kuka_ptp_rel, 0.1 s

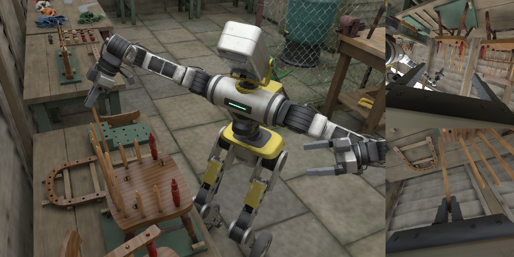R joints 125 46 -92 83 79 -103 62, 530 -329 554, 47 -30 -83, 53 85 0, 9. L joints 130 122 -94 122 148 -84 -48, 254 328 474, 38 -86 -34, 91 41 0, 110. Torso joints 313. Base. Camera 1049 451 1089, -67 -47 -58, -59 81 3

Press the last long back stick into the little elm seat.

R: PTP_REL {A1 -0.91, A2 -1.81, A3 0.05, A4 -0.92, A5 -0.30, A6 0.47, A7 1.05}
R: GRIP(0.0)
